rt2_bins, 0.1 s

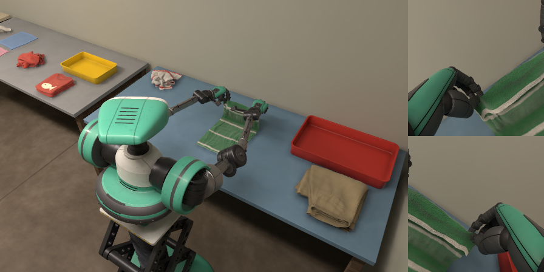R 814 -106 165, 48 12 -87, 86 9 49, 0, tips 15 46 122, 23 57 126, 1 51 125, -12 47 122, -27 49 109. L 814 90 166, 48 -14 -86, -86 13 -50, 0, tips 14 -50 120, 24 -57 126, 4 -60 127, -13 -50 122, -27 -52 109. Base. Camera -497 -650 1296, 60 41 -68, 55 -84 -3

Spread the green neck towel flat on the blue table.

0 119 128 127 127 135 129 255 128 128 128 128 128 128 128 128 128 128 128 128 128 128 128 119 129 127 129 134 127 255 128 128 128 128 128 128 128 128 128 128 128 128 128 128 128 128 128 128
